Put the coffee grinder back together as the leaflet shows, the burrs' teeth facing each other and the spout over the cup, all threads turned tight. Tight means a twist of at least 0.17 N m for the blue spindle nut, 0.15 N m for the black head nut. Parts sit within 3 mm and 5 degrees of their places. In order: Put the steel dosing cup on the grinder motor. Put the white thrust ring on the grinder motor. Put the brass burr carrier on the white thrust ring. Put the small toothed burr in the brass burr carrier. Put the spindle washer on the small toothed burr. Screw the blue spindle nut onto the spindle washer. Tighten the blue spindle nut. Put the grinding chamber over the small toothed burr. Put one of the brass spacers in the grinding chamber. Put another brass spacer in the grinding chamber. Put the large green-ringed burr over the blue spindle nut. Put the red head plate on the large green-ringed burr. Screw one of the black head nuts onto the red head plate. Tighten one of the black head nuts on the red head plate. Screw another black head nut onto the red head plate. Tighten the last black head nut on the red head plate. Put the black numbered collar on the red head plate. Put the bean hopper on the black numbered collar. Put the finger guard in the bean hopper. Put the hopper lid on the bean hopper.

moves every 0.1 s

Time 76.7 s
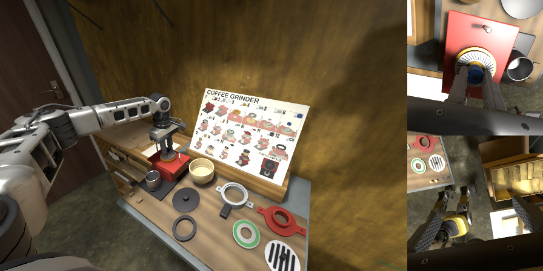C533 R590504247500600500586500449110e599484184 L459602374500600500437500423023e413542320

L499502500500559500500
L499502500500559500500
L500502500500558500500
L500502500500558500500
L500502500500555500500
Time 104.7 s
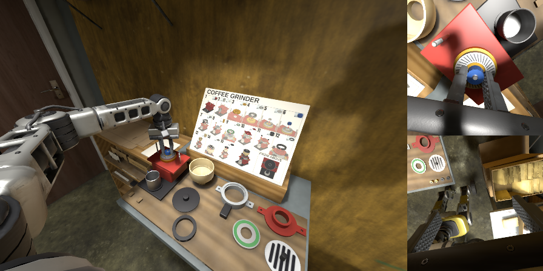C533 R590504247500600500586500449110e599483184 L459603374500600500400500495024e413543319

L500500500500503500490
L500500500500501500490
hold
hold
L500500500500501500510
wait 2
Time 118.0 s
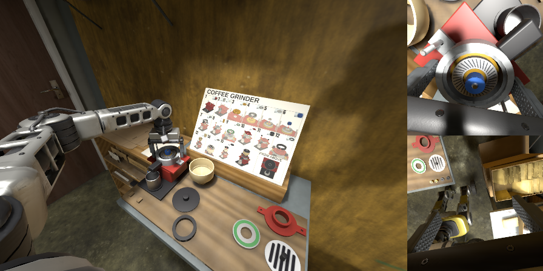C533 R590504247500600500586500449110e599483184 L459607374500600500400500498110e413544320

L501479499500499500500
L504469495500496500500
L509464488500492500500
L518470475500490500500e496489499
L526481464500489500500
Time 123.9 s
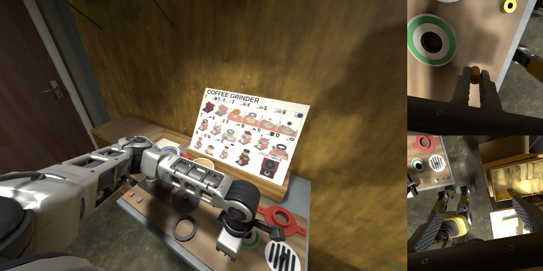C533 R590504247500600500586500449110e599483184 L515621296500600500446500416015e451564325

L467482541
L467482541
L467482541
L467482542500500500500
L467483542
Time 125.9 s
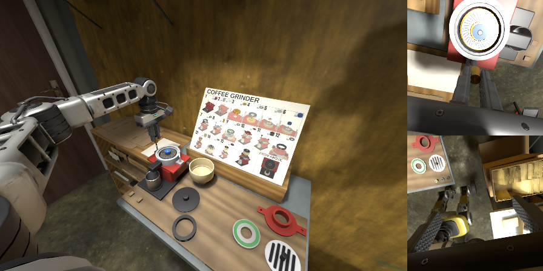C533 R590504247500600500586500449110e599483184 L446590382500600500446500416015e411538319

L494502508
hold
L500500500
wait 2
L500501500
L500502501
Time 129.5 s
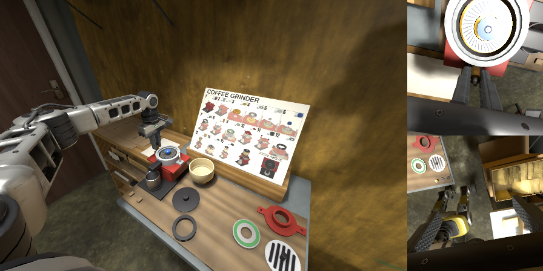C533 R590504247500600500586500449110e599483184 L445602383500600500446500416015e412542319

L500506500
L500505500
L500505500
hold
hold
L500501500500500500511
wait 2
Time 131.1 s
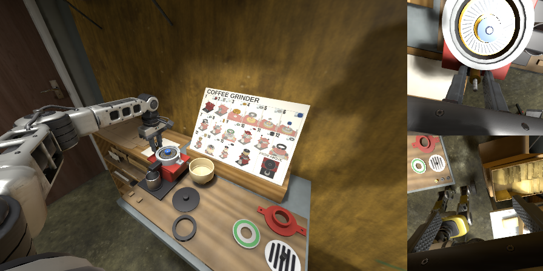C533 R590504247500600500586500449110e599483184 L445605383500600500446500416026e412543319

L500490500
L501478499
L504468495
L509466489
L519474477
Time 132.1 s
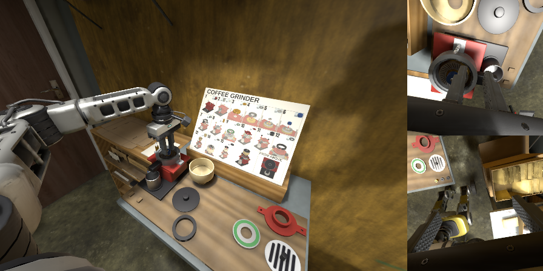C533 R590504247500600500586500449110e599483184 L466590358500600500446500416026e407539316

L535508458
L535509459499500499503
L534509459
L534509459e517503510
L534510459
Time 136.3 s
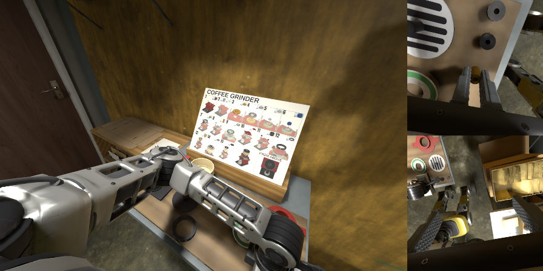C533 R590504247500600500586500449110e599483184 L531628280501600499446500416015e472568319

L479484531
L476482536e466480516
L474481538e463477515
L473481539
L473481540
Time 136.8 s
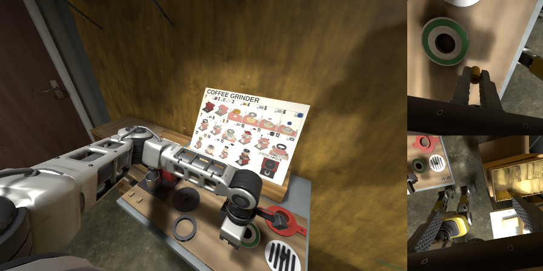C533 R590504247500600500586500449110e599483184 L518618300501600499446500416015e453558327

L473481540
L473481539
L473481539
L473481540
L473481540
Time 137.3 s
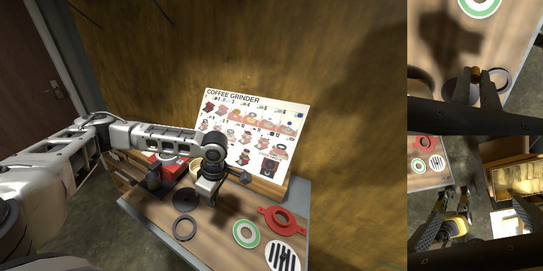C533 R590504247500600500586500449110e599483184 L503607322501600499446500416015e432548327

L473481540
L473482540
L473482540
L473482540
L473482540e487489495
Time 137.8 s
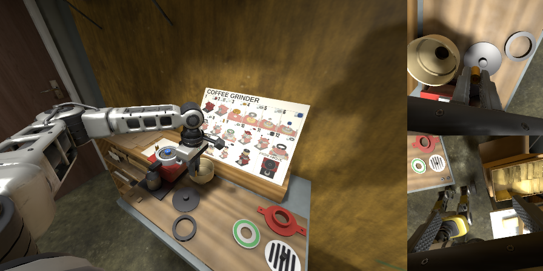C533 R590504247500600500586500449110e599483184 L488597343501600499446500416015e420542323

L473483540e490490496
L474484540e492490497
L476487536
L479490530
L484495523
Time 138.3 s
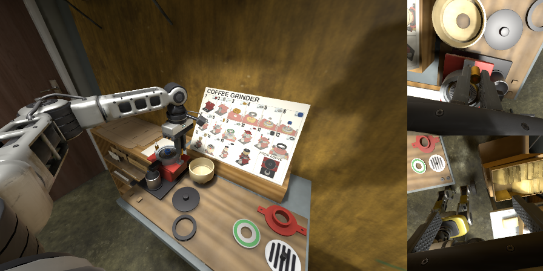C533 R590503247500600500586500449110e598483184 L475590362501600499446500416015e416537322

L489499516
L495501508
hold
hold
hold
hold
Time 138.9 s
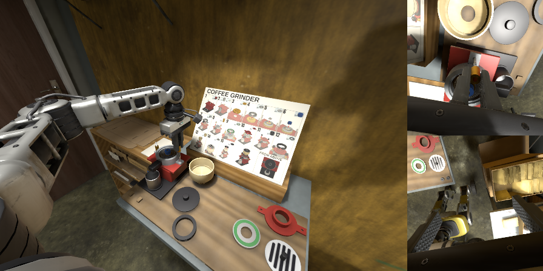C533 R590503247500600500586500449110e598483184 L473590365500600499446500416015e416537322

L500501500
L500503500501501500500
L500505500
L500505500500500500500
L500506500
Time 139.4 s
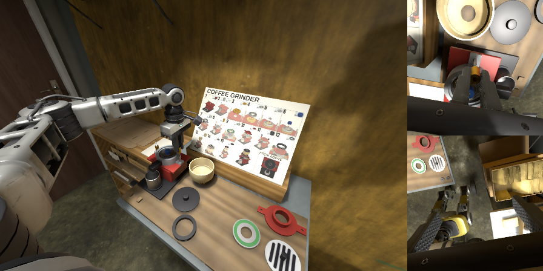C533 R590503247500600500586500449110e598483184 L473592366500600500446500416015e416538322

L500506500
L500506500
L500505500
L500506500
L500506500
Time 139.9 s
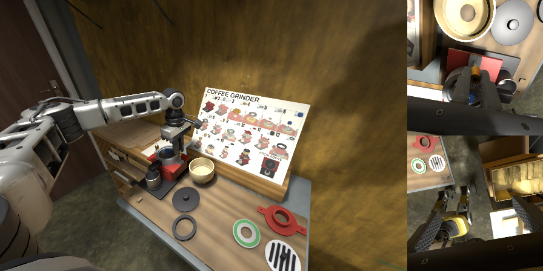C533 R590503247500600500586500449110e598483184 L473595366500600500446500416015e416539322

L500504499
hold
L500500500
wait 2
L500500500
hold
L500501500
hold
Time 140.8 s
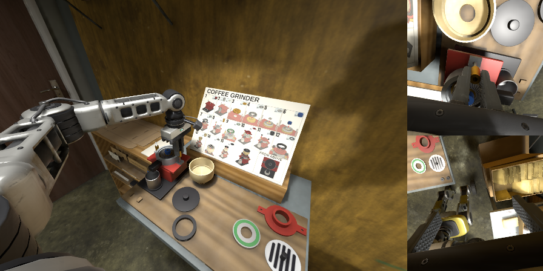C533 R590503247500600500586500449110e598483184 L473596365500600500446500416015e416540322

L500502500
L500503500
L500503500
L500503500
L500503500
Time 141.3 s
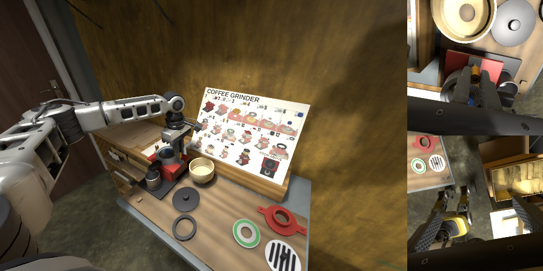C533 R590503247500600500586500449110e598483184 L473598365500600500446500416015e416540322

L500504500
L500505500
L500506500
L500506500
L500506500
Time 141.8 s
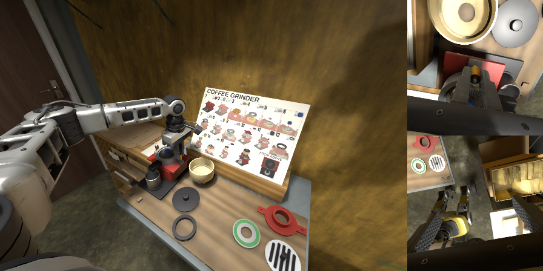C533 R590503247500600500586500449110e598483184 L473601365500600500446500416015e416541322

L500505500
L500505500
L500505500
L500506500
L500505500
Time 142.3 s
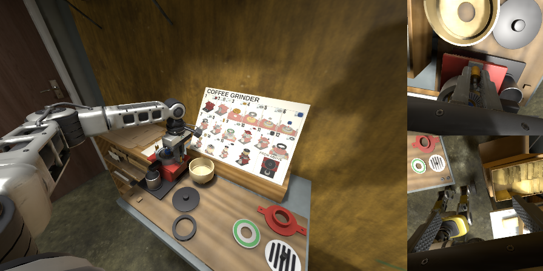C533 R590503247500600500586500449110e598483184 L473604365500600500446500416015e416542322

L500503500
hold
hold
L500502500500500501511
hold
hold
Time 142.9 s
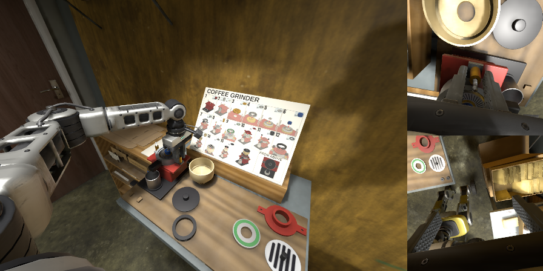C533 R590503247500600500586500449110e598483184 L473604365499600500446500416026e416542322

hold
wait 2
L500489500
L501477500
L504467496
L510465489
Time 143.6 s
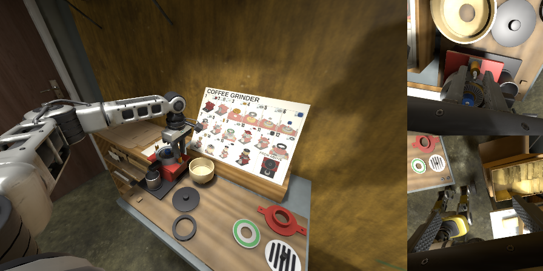C533 R590503247500600500586500449110e598483184 L474596365500600500446500416026e416540322

L522477478e505491503
L534493467
L539506462
L538513462499500500540
L537517463499500499540
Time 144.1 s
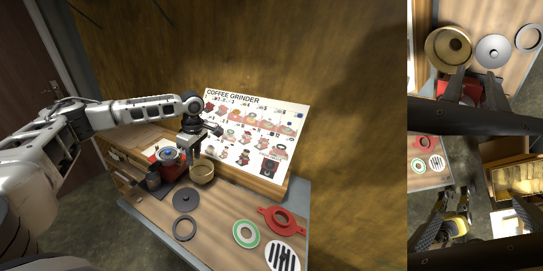C533 R590504247500600500586500449110e599483184 L491593348499600500446500416047e423540325

L537519464500500499540
L537521464500500500534e529510508
L537522464e531510507
L537522464e534513505
L536523464e535515503
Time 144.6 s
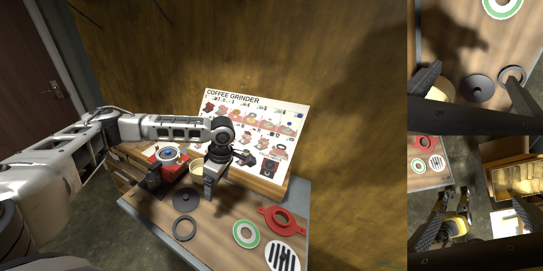C533 R590504247500600500586500449110e599483184 L511605328499600500446500416100e439547329

L535524465e537515501
L534524466
L531522469
L526518474500500499500
L519514481
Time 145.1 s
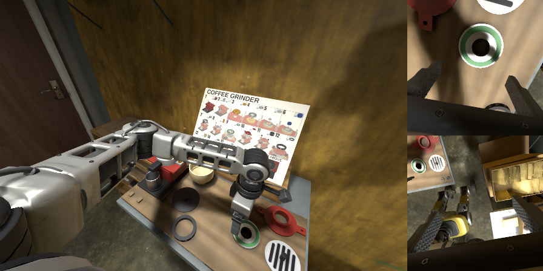C533 R590504247500600500586500449110e599483184 L528617311500600500446500416100e458555327

L513510487
L507505493
hold
hold
hold
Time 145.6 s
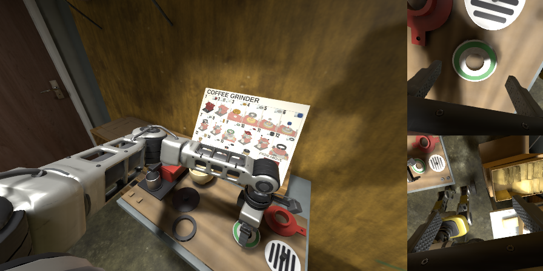C533 R590504247500600500586500449110e599483184 L532619307500600500446500416100e462557326

L500509501
L500519501
L500523500
L500521500
L500517499
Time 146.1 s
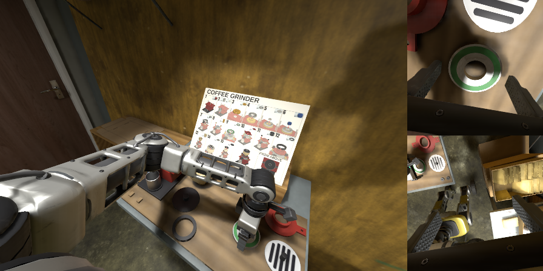C533 R590504247500600500586500449110e599483184 L532629308500600500446500416100e463561325

L500512500
L500507500
L500504500
L500502500
hold
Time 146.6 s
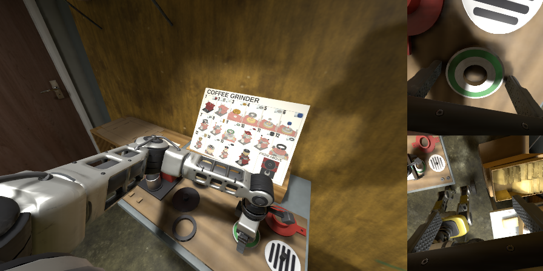C533 R590504247500600500586500449110e599483184 L532632308500600500446500416100e463563324

hold
L500500500500500500460
L500500500500500500460
L500500500500500500460
L500500500500500500490
L500500500500500500490
L500500500500500500490
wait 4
L494493506
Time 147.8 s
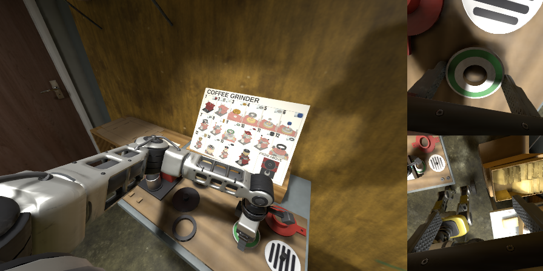C533 R590504247500600500586500449110e599483184 L532632308500600500446500416086e463563324

L487486512
L481477519e478483509
L476471522e473480509
L472466526e467478508
L469466529e465478505
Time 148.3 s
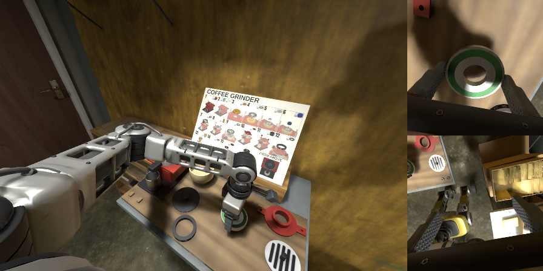C533 R590504247500600500586500449110e599483184 L521620318500600500446500416086e450554328

L468467530e465480502
L468467530e466480500
L467468530e468480498
L467468530
L467469531
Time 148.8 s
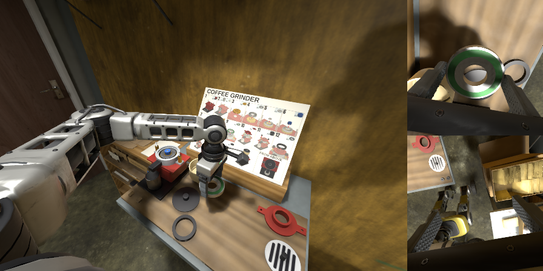C533 R590504247500600500586500449110e598483184 L503602334500600500446500416086e431544327

L466470532
L466472532
L465473532
L464474533
L464477533
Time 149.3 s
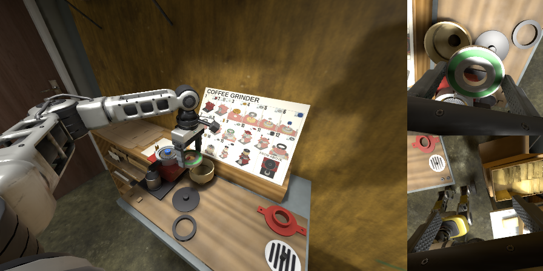C533 R590504247500600500586500449110e599483184 L484587352500600500446500416086e418538323

L463481534e487489494
L462486535
L462497535
L464509533
L474521525
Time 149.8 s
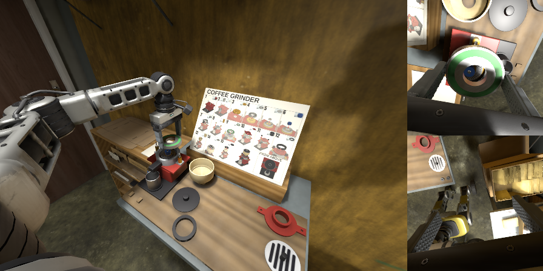C533 R590504247500600500586500449110e599483184 L464584370500600500446500416086e412536320

L485528514
L493527506
L497520502
L500510500
hold
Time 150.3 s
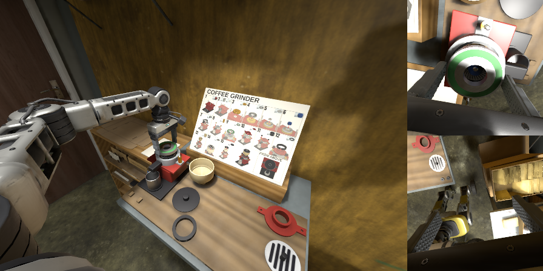C533 R590504247500600500586500449110e599483184 L459596374500600500446500416086e412539319

hold
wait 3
L501499500
L501501500
L500503500
L500504500
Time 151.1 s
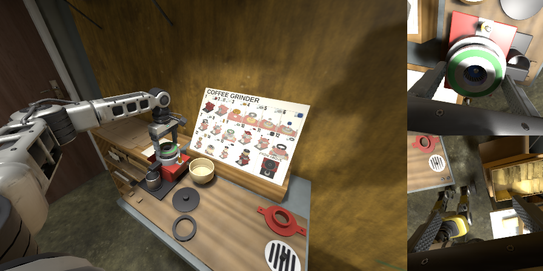C533 R590504247500600500586500449110e599483184 L460597375500600500446500416086e412540320

L500504500
L500504499
L499504499
L499504500
L500504500
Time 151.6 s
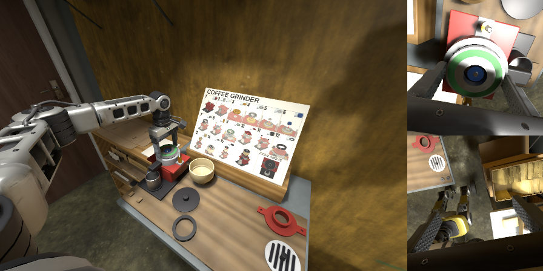C533 R590504247500600500586500449110e599483184 L459600374500600500446500416086e412541320

L501504500
L500504500
hold
L500498500
hold
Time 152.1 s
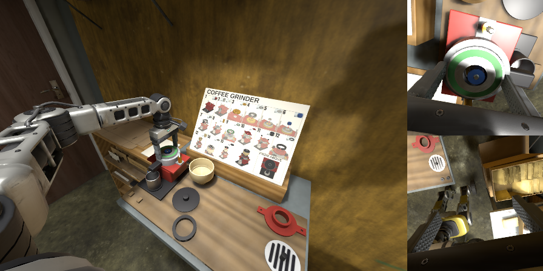C533 R590504247500600500586500449110e599483184 L459602375500600500446500416086e413541320

hold
hold
hold
hold
L500500499500500500511
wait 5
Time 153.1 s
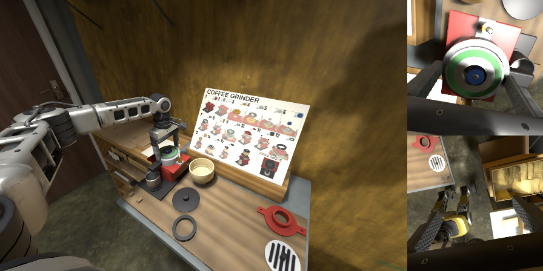C533 R590504247500600500586500449110e599483184 L460602374500600500446500416097e413541320

L502490499500495500500
L506481497500490500500
L520480490500486500500
L534485482500483500500
L544493477500482500500
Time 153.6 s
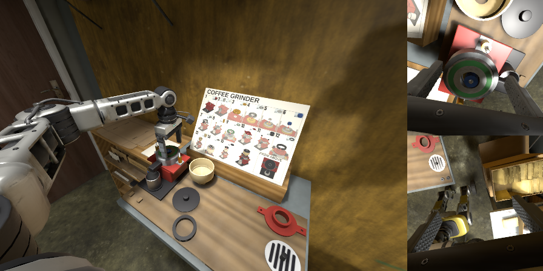C533 R591504247500600500586500449110e599483184 L468595370500600500464500407097e415540321

L548500475500482500500
L549505474499482500500e524503511
L549507473499482500500e527503511
L549509474500482500500e529505510
L549511474500482500473
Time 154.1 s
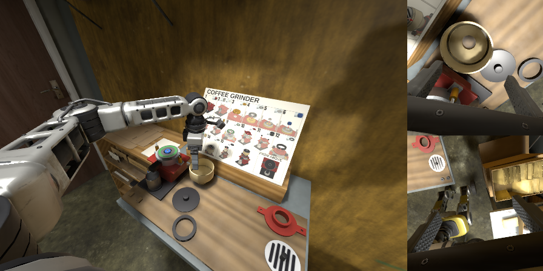C533 R590504247500600500586500449110e599483184 L494597356500600500497500400097e428542327

L549512474500482500500
L549513474500482499500
L548513474500482499500
L548513475500482500500
L548514475500482500500e544508499
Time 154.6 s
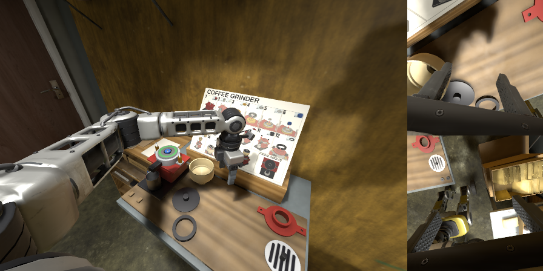C533 R590504247500600500586500449110e599483184 L521604342500600500530500405070e450548329

L548515474500482500500e544507496
L548515475500482499500e545510492
L548516475500482499500e545509489
L547516475500482500500e546509485
L546515475500483500500
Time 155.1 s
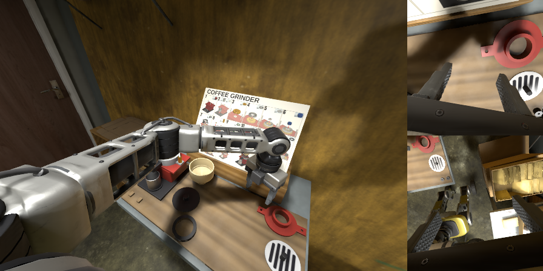C533 R591504247500600500586500449110e599483184 L547612328499600500560500420070e475552324

L541514478500483499500
L535512482500482499500
L526509486500482500500
L519506490501484500500
L510503495501490499500
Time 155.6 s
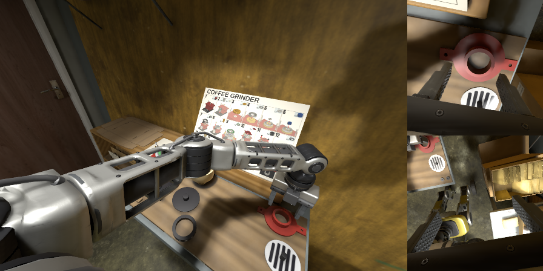C533 R590504247500600500586500449110e598483184 L564618319499600500583501444070e492556314

hold
hold
L500510501
L500519501
L500523500
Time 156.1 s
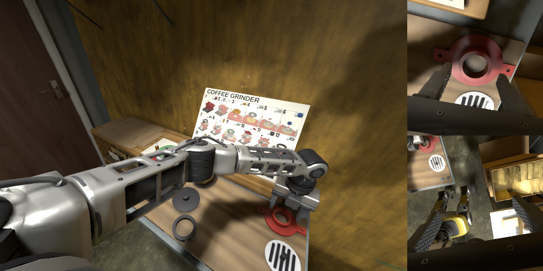C533 R591504247500600500586500449110e599483184 L564622319500600500584500446070e493558313

L500521500500500500500
L500517500
L500512500
L500508500
L500504500
